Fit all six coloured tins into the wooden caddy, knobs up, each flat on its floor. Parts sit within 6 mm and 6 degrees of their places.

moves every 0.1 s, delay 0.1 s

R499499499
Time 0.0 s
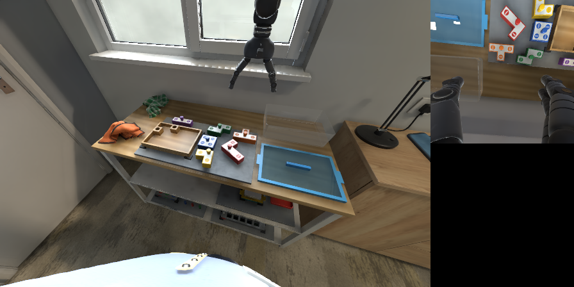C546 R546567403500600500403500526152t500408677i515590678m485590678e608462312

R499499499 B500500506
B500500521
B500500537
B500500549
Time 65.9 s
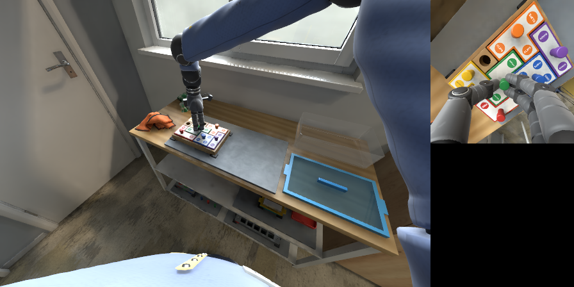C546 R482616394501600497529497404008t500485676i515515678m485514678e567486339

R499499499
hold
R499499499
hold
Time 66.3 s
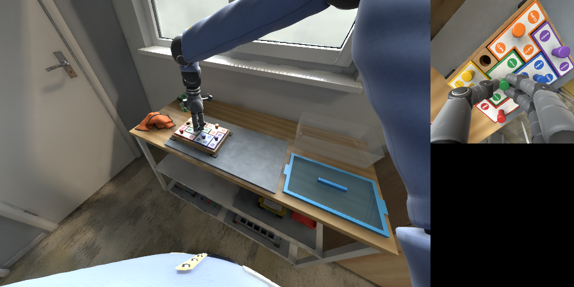C546 R482616394501600497529497404008t500485676i515515678m485514678e567487340

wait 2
R500498499t500509497i500492497m500493498
Rt500504499i500497499m500497499
R499497499t500499500i500501500m500501500
R499496499t500498500i500502500m500502500
R500493499t500497500i500503500m500503500
R499487498t500496500i500504500m500504500
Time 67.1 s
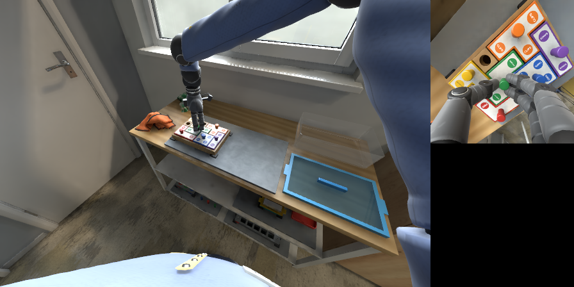C546 R482615394501600497529497404011t500483676i515517678m485515678e567486339

R496476494501500500500t500490500i500510500m500511500
R493468489502500500500t500485500i500515500m500516500
R494464489502500500500t500487500m500514500
R496464493
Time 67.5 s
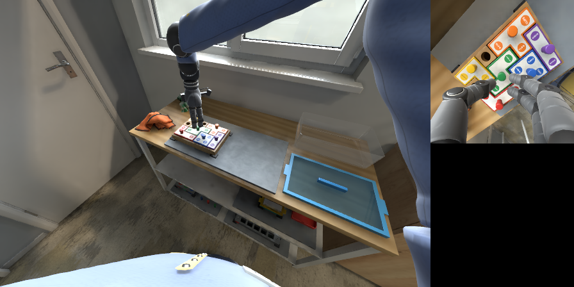C546 R480606391500600499529499404029t500473677i515525678m485525678e568481336

R498464497500500500500
R499465499500500500500e497481487
R499464499
R498465498
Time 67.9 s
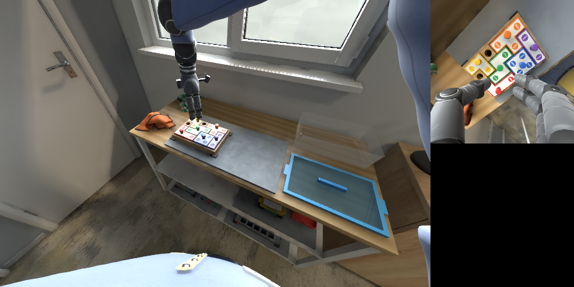C546 R479590390500600500529500404045t500466677i515533678m485533678e568471330

R499472499
R499480500
R499489500
hold
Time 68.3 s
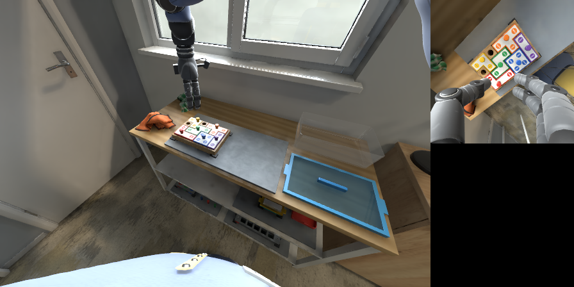C546 R479578390500600500529500404045t500466677i515533678m485533678e567465326

hold
hold
hold
hold
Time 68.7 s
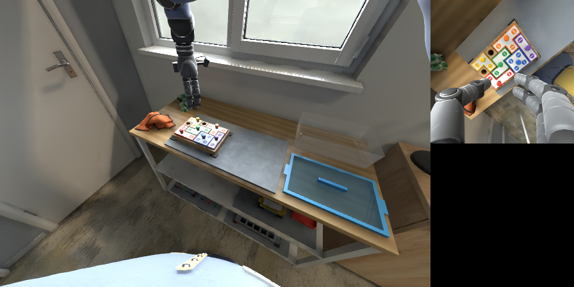C546 R479577390500600500529500404045t500466677i515533678m485533678e567465325

hold
hold
hold
hold
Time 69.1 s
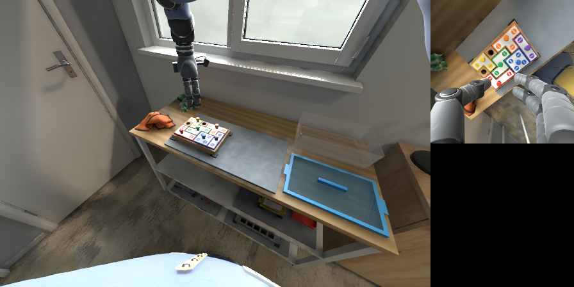C546 R479577390500600500529500404045t500466677i515533678m485533678e567465325

done
